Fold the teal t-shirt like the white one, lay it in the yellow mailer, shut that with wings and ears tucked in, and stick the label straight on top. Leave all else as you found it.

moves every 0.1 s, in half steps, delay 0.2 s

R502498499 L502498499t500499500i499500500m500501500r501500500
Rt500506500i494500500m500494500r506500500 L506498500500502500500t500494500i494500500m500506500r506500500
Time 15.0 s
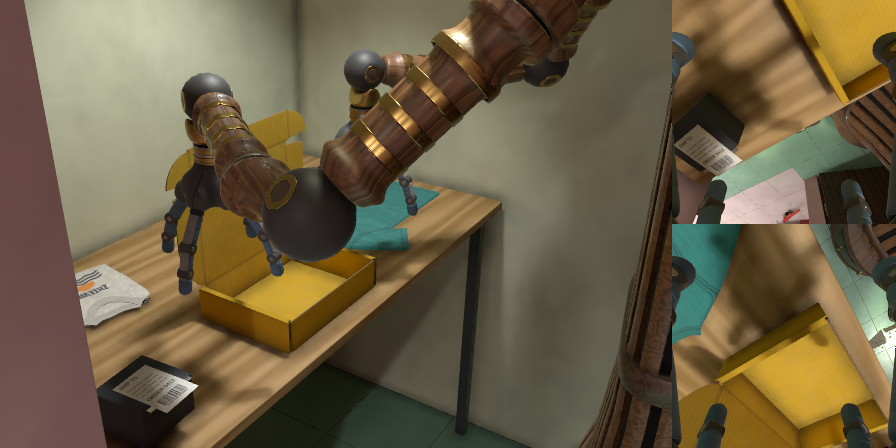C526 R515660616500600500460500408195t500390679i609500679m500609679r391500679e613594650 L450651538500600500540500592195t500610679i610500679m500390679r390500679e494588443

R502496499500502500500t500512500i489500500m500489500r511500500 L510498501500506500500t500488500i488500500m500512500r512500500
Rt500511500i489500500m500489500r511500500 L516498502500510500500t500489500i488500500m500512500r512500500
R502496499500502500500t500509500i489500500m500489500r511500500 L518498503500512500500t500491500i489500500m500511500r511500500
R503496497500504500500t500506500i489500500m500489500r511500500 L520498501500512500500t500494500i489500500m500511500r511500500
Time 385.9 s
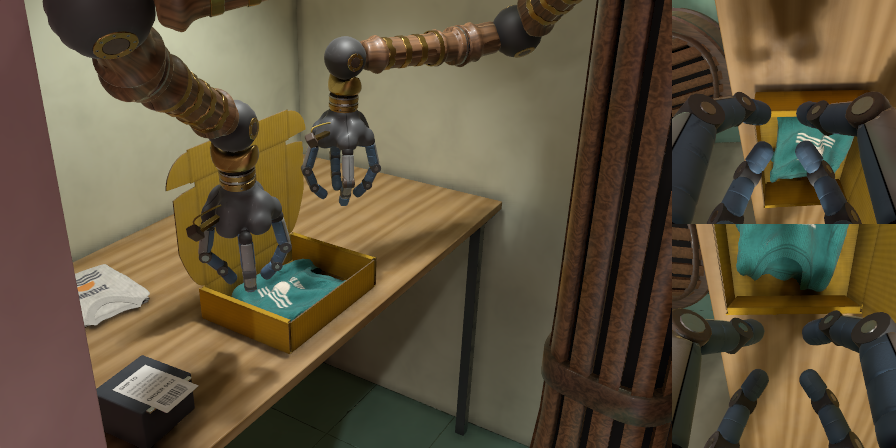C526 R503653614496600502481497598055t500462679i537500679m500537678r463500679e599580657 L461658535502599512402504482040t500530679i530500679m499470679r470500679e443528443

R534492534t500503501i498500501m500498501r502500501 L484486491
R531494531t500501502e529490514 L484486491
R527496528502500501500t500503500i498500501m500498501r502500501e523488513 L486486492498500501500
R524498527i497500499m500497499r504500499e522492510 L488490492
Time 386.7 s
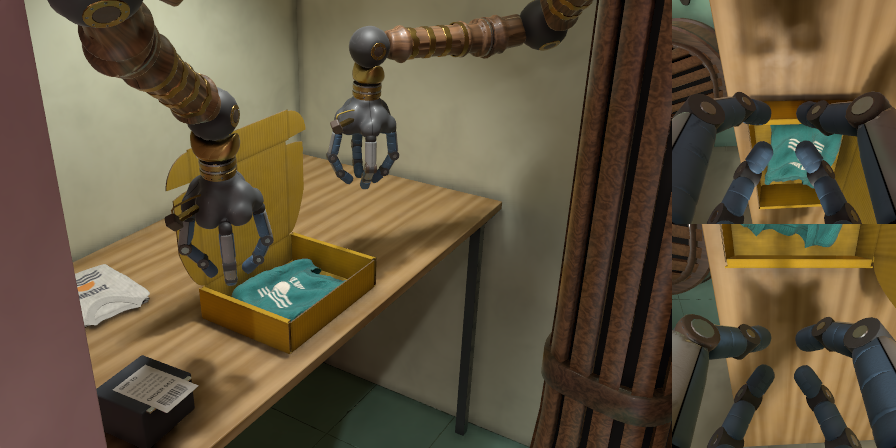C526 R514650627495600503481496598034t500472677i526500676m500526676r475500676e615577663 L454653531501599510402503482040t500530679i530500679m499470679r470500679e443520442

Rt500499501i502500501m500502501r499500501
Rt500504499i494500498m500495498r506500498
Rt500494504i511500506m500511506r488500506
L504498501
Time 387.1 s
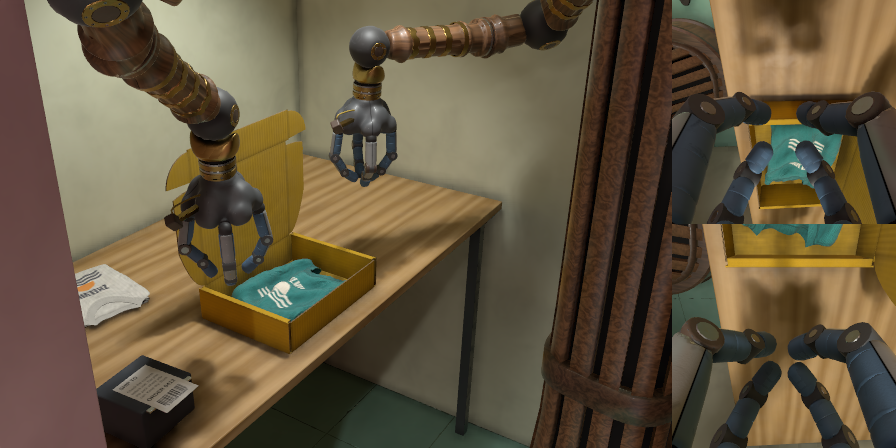C526 R514651626496600503481496598027t500475676i521500674m500521674r480500674e615577663 L454653531501599510402503482040t500530679i530500679m499470679r470500679e443520441

hold
hold
hold
L504498501e504516493
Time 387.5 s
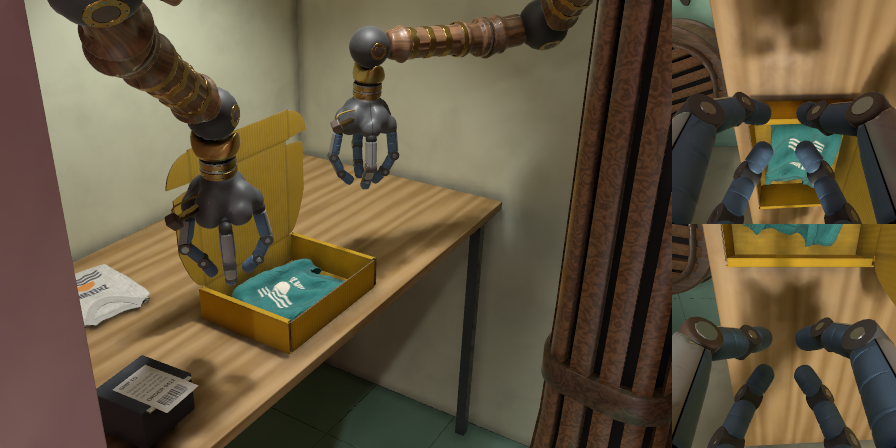C526 R514651627496600503481496598039t500471679i529500679m500530679r471500679e615577663 L454653532501599510402503482040t500530679i530500679m499470679r470500679e443520442

Le514538481
Le521550468
Le526558468
Le527560468
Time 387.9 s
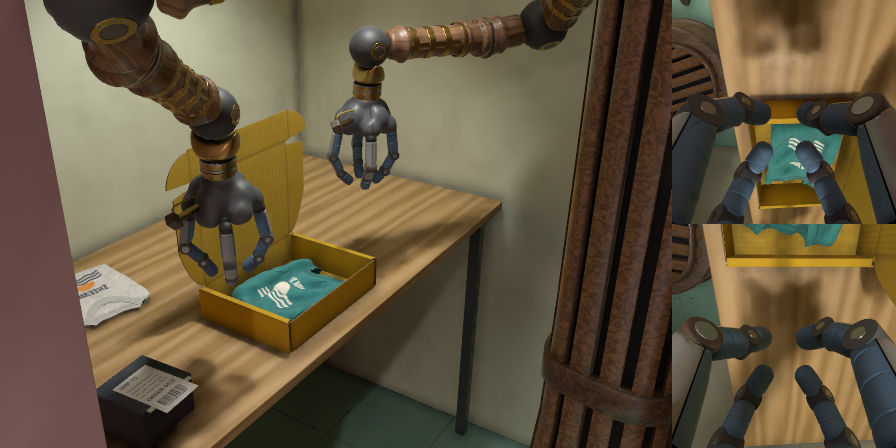C526 R514650627496600503481496598039t500471679i529500679m500530679r471500679e615577663 L454653532501599510402503482040t500530679i530500679m499470679r470500679e446527437

Le528558473
Le532562476
Le529556479
hold
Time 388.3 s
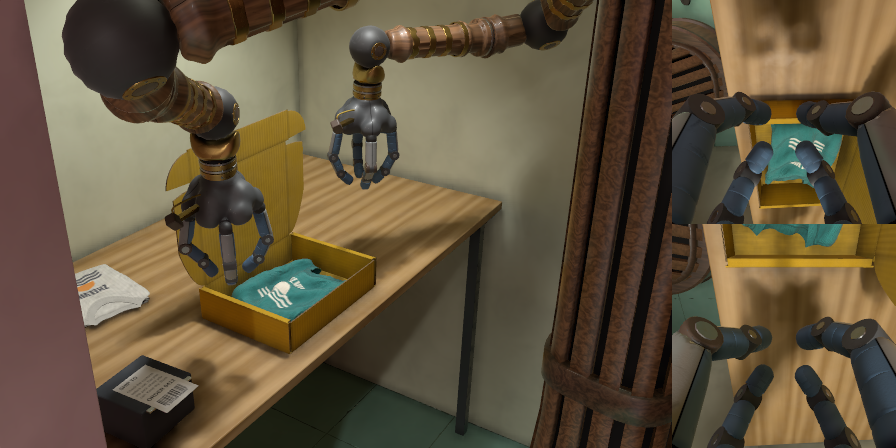C526 R514650626496600503481496598039t500471679i529500679m500530679r471500679e615577663 L454653532501599510402503482040t500530679i530500679m499470679r470500679e451536431

L502498501
hold
hold
hold
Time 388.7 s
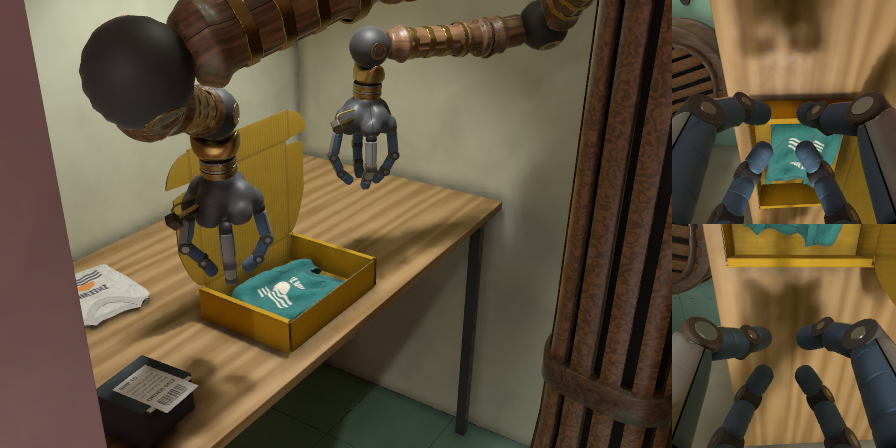C526 R514651627496600503481496598039t500471679i529500679m500530679r471500679e615577663 L454653532501599510402503482040t500530679i530500679m499470679r470500679e455543428

R503498505499496504500t500504500i496500500m500496500r504500500 L498498499501496496500t500497500i496500500m501504500r504500500
R502498509498492508500t500510500i490500500m500491500r510500500 L494498498502492492500t500491500i491500500m501509500r510500500
R503498513497490510500t500512500i488500500m500488500r513500500 L490496499501490490500t500489500i488500500m500512500r512500500
R503498513499490512500t500511500i488500500m500488500r512500500 L488496499501490490500t500488500i488500500m500512500r513500500
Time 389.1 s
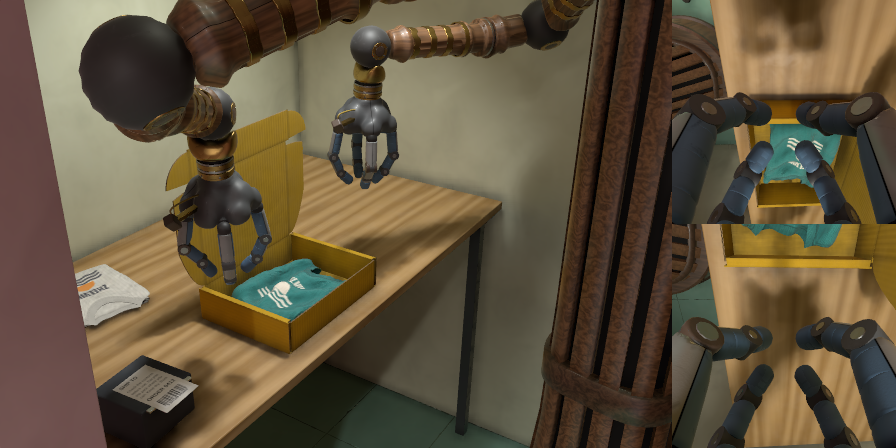C526 R514650627493600502478496598033t500474679i526500679m500527679r474500679e617577663 L453653532504599511402506479034t500527679i527500679m500473679r473500679e455543428

R502500515499488512500t500504498i494500497m500494497r507500497 L488498499501490488500t500497498i494500497m500506497r506500497
R501500513497486512500t500512494i482500490m500483490r518500490 L487498501502488486500t500489494i483500490m500517490r517500490
R500498515496486513500t500501500i498500499m500499499r502500499 L485496502502486486500t500497501i497500500m500503500r502500500
R500498515498486514500t500507497i489500495m500490496r511500495 L484496500502486486500t500493497i490500495m500510495r511500495
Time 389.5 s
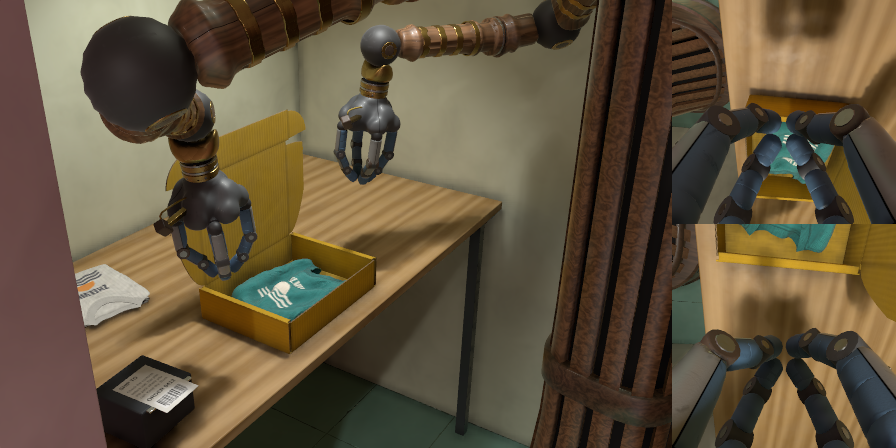C526 R513651630484599500470496595009t500486677i513500676m500514676r487500676e623577664 L450653532512599512405515471011t500516677i514500676m500486676r487500676e455543427

R500498516498486516500t500501500i498500500m500498500r502500500e532492505 L484496500502486486500t500492496i489500494m500512494r513499493
R499498518496484515500t500500499i499500500m500499500r501500500 L483496502504486485500t500501501i503500502m500498502r497500502
R499498518496484515500t500497502i505500503m500504503r496500503 L483498502503484482500t500500501i502500502m500499501r499500501
R499500518497484518500t500501500i500500501m500500501r501500500 L483498502503484482500
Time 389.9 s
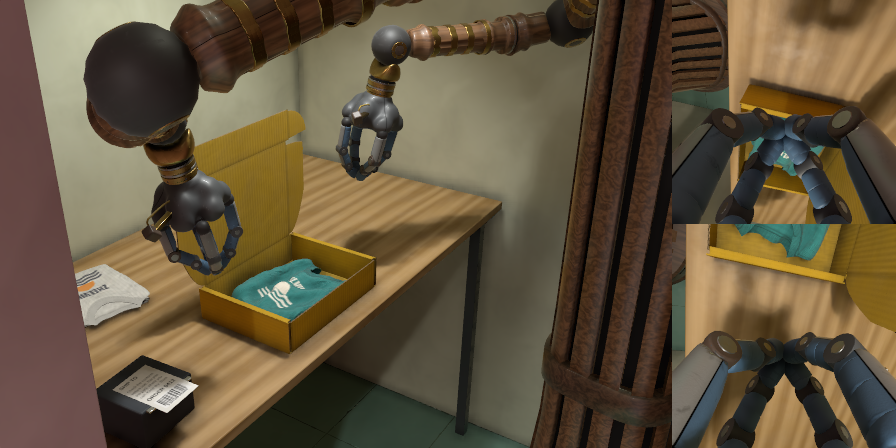C526 R512650633475597496461494592006t500487677i511500676m500513676r489500677e629576665 L447652532520597515411524463004t500512676i510500675m500489676r490500676e456544427

R497500518497482518500t500504498i495500497m500495497r506500497 L482496503502484484500t500495497i494500497m500506496r506500496
R497498518495482517500t500500501i501500501m500499501r498500501 L482498503503484482500t500499500i499500500m500501500r501500500
R497498518495482517500t500499501r497500501 L482498503503484480500t500498499i498500499m500502499r502500499
R495498519497482520500 L482498503503482480500t500499500i500499500m500501500r501500500
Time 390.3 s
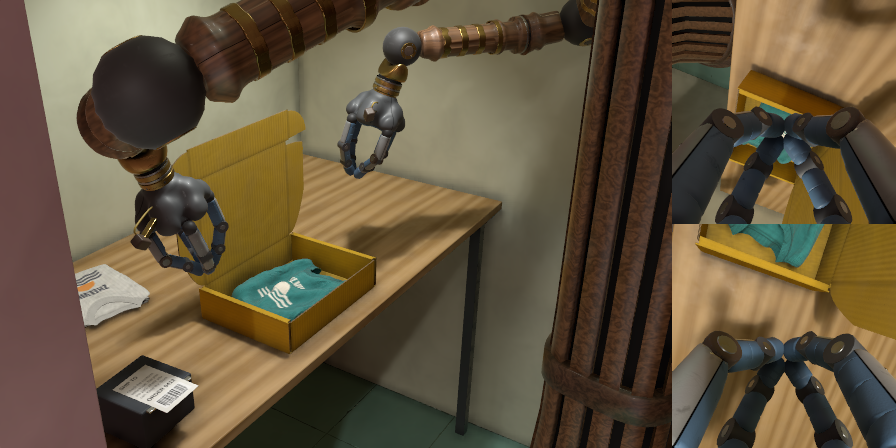C526 R511650637463592489449490586007t500487678i512500677m500513677r489500677e639575665 L442652533533592521421539452006t500513678i512500677m500488677r489500677e457549428

R493498517497480520500 L482496505503482482500i499500499
R495500517495480519500 L482496505501482482500t500501501i502500502m500498502r498500502
R494500515495480519500 L481498507501482480500
R491500516497480520500e510496501 L483498508503482480500m500499501r498500501
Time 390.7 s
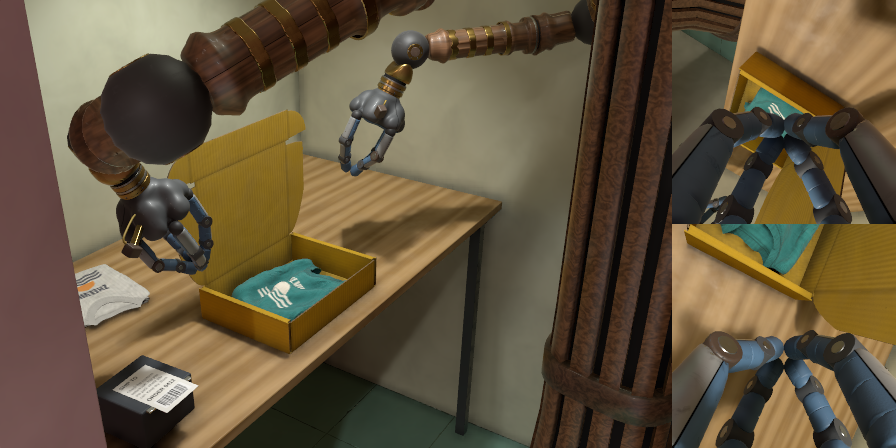C526 R508650641453586480439485578009t500486679i514500679m500514679r486500679e645575664 L438651534543586528435550443007t500514678i513500677m500487678r488500678e458553430

R490500514497480520500e506496502 L483498508503480480500
R492498514495480519500 L483498508503480480500
R490498514495480519500 L485498508503482480500
R488498513497480520500 L485496510503482480500
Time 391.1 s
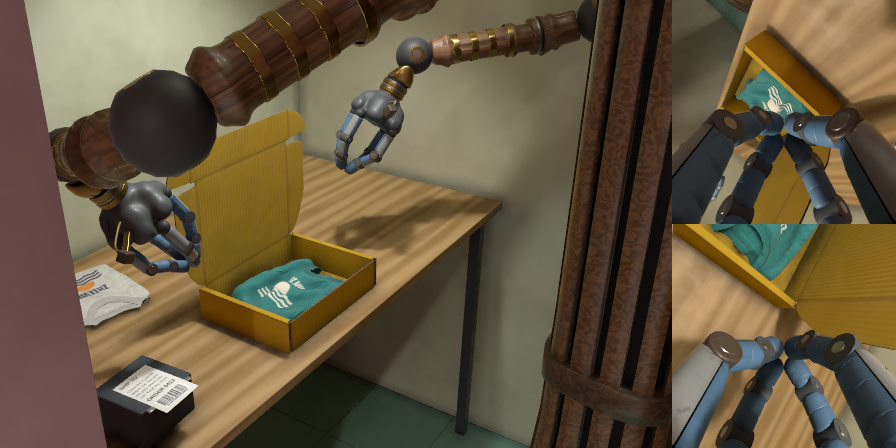C526 R506650643446579471431478569009t500486679i514500679m500514679r486500679e647574664 L435651536550579535451559436009t500514679i514500679m500485679r486500679e458557433

R488500513496482522500 L487498511501482480500
R488500513496482522500 L487498511501480480500
R489500511497480520500 L487498511503480480500e496518524
R489498511497480518500 L487498511503482480500
